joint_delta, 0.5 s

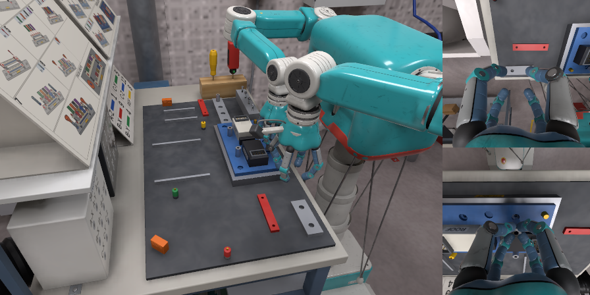R joints 98 16 -80 102 -89 82 -119, 321 56 95, 6 0 -100, 71 70 4, 8, tips 0 -10 121, 10 0 121, 0 11 121, -11 0 121. L joints 99 86 -83 123 -70 86 10, 370 310 199, 0 -1 -100, 69 -72 1, 44, tips 0 29 123, 28 0 123, 0 -28 123, -28 0 123. Torso joints 459. Base. Camera 625 780 636, -17 -79 -60, -98 21 1

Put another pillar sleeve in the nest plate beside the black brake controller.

R519489471553428494578492t500524482i467500471m500467472r532500473 L500500500500500500500501t500500501i500500500m500500500r500500500 B500500500
